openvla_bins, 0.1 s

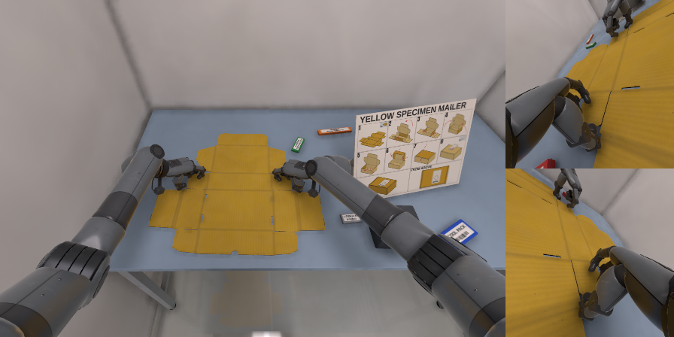R 124 56 879, -11 56 82, -76 -58 29, 26, tips 16 17 108, 27 75 109, 6 44 75, -13 41 67. L -222 48 886, 12 55 82, -75 59 -29, 25, tips 16 -17 108, 26 -74 109, 6 -44 75, -13 -40 67. Base. Head 0 50. Camera 1493, 0 -64 -77

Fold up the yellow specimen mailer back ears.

131 133 123 128 127 123 71 128 128 128 128 128 128 128 128 128 128 128 128 131 133 124 128 129 130 68 128 128 128 128 128 128 128 128 128 128 128 128 128 128 128 128 128
